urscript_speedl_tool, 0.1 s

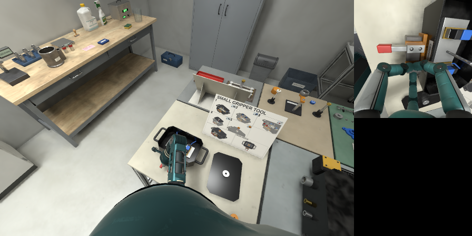R -27 834 332, 11 98 19, 82 -20 54, 8, tips 0 -6 144, 7 4 145, -20 11 151. Base. Head -12 52. Camera 913, 0 79 62, 100 0 0

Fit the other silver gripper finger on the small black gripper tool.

speedl(in_tool([-0.004, -0.005, 0.025, 0.00, 0.00, 0.00]), a=5)
rq_move(236)
set_thumb([0.000, 0.000, 0.000])
set_index([0.000, 0.000, 0.000])
set_middle([0.000, 0.000, 0.000])
set_base([0.000, 0.000, 0.00])
set_head([0.00, 0.00])
